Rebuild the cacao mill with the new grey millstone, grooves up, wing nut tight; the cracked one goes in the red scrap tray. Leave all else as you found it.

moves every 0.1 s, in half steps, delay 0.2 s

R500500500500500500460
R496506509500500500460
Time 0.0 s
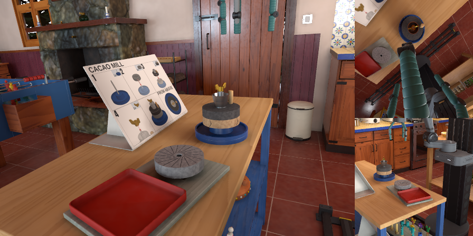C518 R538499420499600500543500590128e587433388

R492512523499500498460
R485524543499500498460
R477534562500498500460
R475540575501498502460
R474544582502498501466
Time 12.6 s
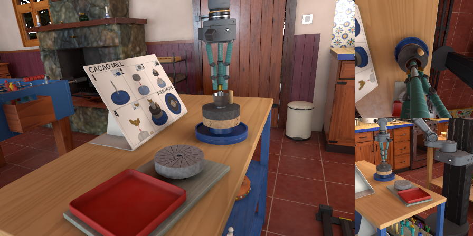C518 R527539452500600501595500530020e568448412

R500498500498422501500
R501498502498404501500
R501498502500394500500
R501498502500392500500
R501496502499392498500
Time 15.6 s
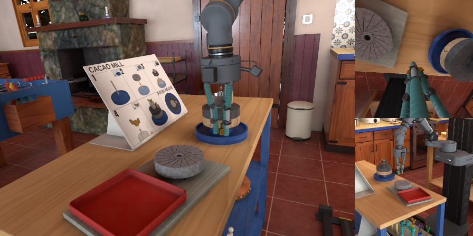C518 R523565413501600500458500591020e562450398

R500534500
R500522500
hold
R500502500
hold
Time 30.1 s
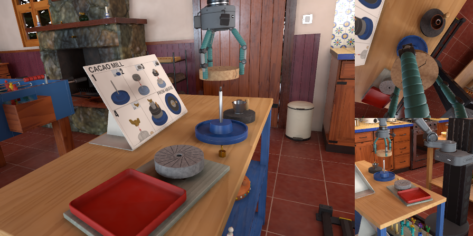C518 R526530450500600499570501572123e569447410

R444524416498506501500
R444526416500506500500
R444526414500508500500
R444524414499508502500
R446524415499506502500
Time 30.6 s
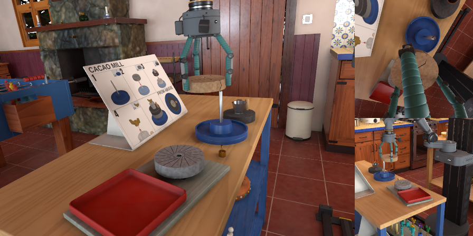C518 R511534427501600501575499566123e561445399

R446526415500506500500
R444526416500508500500
R442526416501508502500
R446524415501506502500e455526463
R446524415500506500500e454530461
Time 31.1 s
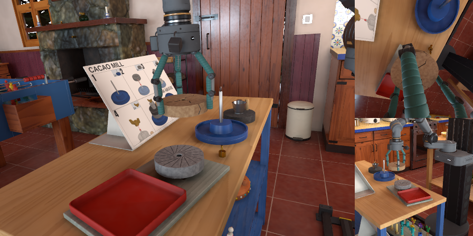C518 R497542406501600500580499560123e548448389

R446524415499508502500e451526457
R444526416499508502500e448524454
R444524416501508502500
R445524418501508502500
R447528419501506502500
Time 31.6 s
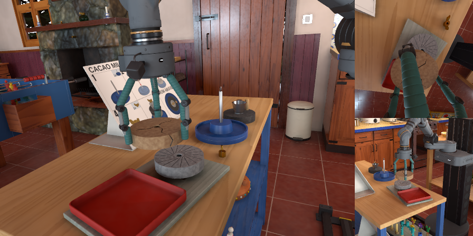C518 R479552380501600500585499553123e534456377

R455542433501504502500
R466552449499504502500
R483548474
R494534493
R501514502
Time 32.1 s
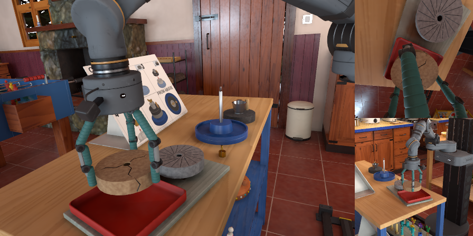C518 R466564360501600500588499548123e520467364

hold
hold
R502494499
hold
hold
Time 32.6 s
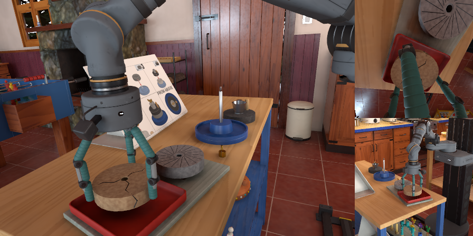C518 R465569359500600500588500548123e519469364

R501508502
R499520504
R499524504
R501522502
R502518499
R502510499
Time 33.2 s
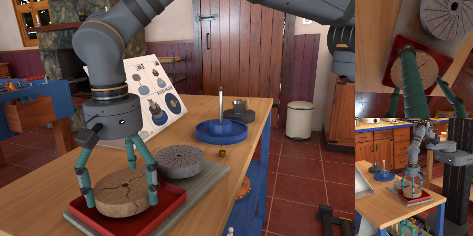C518 R465574359500600500588500548123e517472364

R502504499
hold
hold
R500504500502500499510
R500500500
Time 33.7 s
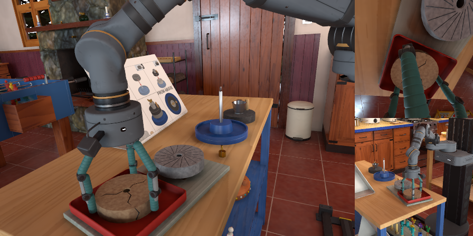C518 R465576359500600499588500548123e516474364

hold
R502494499
R502480499
R501458502
R506432507
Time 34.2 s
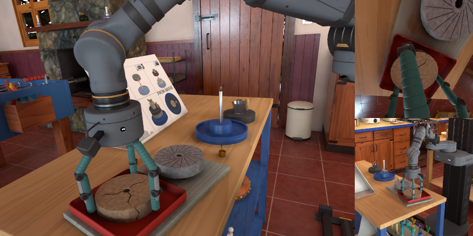C518 R465575359500600500588500548128e516473364

R515416517
R533426537
R549444557
R561470573
R567488579e558474555
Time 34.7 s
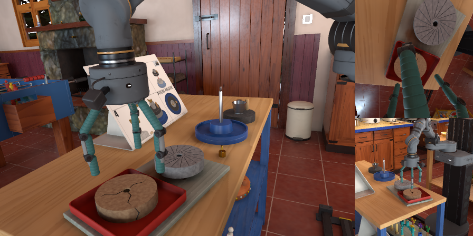C518 R470557365500600500588500548128e524462366

R569502581
R566512577
R554532562
R539552543
R521554525
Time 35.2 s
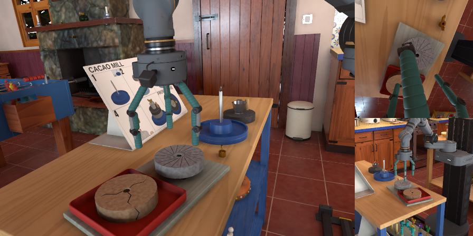C518 R488556386499600500588500548128e539454380

R507542511
R502522501500500500500
hold
hold
hold
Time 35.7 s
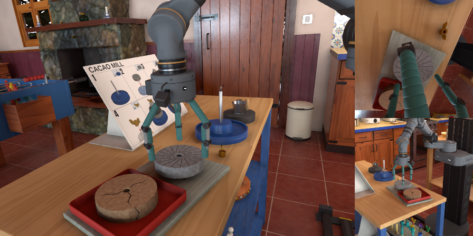C518 R492567391500600500588500548128e539458385

R498510501
R498520499
R498524499
R498524501
R500522500
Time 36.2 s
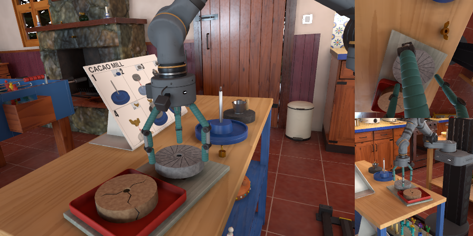C518 R492570391500600500588500548128e538459385

R500520500
hold
hold
R500500500
R500500500500500500485
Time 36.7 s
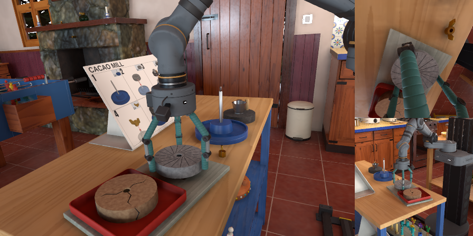C518 R492574391500600500588500548128e536462385

hold
R500500500
hold
hold
hold
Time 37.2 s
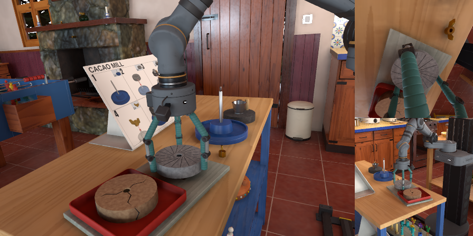C518 R492574391500600500588500548123e536462385

hold
hold
R501482502
R501460504
R508432514
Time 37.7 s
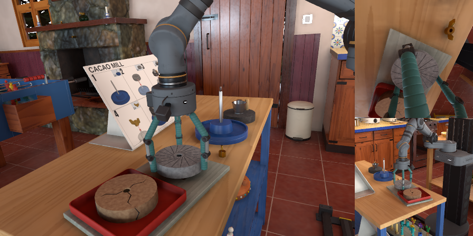C518 R492574391500600500588499548123e536462385

R518412528
R531416552
R539430568
R544444579
R547450581
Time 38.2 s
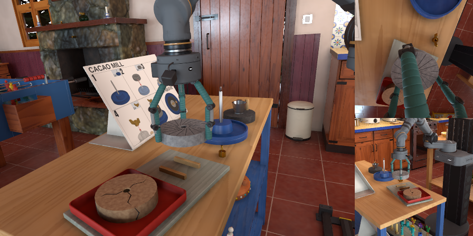C518 R497556399500600500588500548123e545452388

R549450582
R549450580
R549450580
R547452583
R547450581
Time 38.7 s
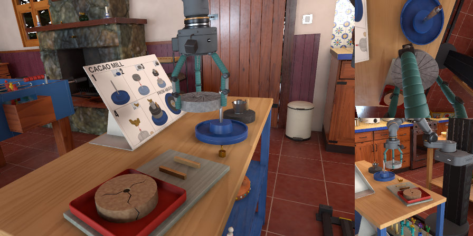C518 R510543421500600500588500548123e558447397

R547452581
R546454577
R545460573
R537484558e520514534
R526510543e512516530
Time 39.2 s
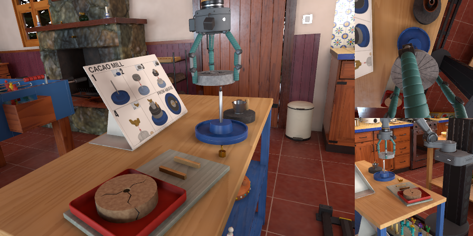C518 R523531444500600500588500548123e567445406

R515524523
R505528509
R500516500500500500500
hold
R502494499
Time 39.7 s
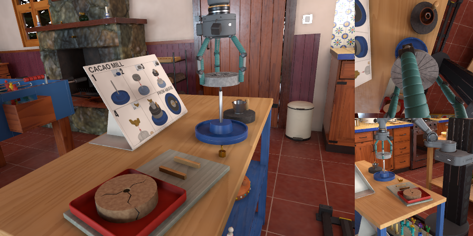C518 R527536452500600500588500548123e570449412

hold
hold
R499506498
R499520498
R501530498
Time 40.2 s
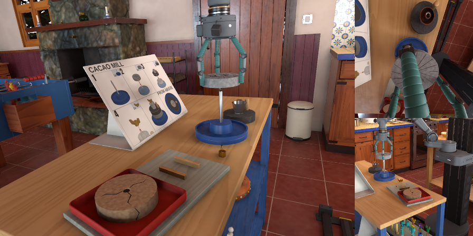C518 R527536452500600500588500548123e570449413

R502534499
R502546499
R500560500
R500572500
R500576500
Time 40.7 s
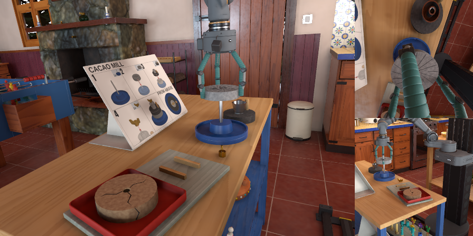C518 R528548452500600500588500548123e568452415

R500568500
R500556500
R502536499
R502518499
R499504498
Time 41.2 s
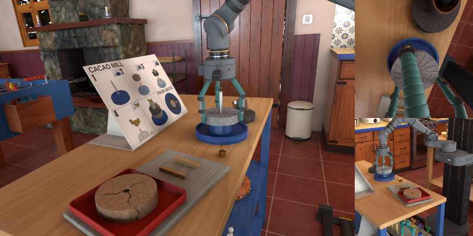C518 R527567452500600500588500548123e564460419

hold
hold
R499504498500500500510
R500500500
hold
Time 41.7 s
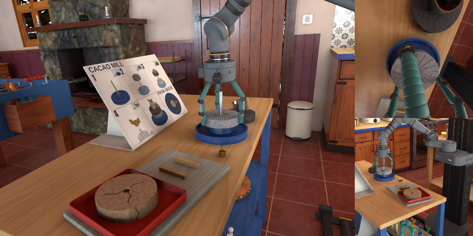C518 R527569452500600500588500548123e563461420

R502496499
R501480498
R500460500500500500460
R500438500500498500460
R500420500500494500460
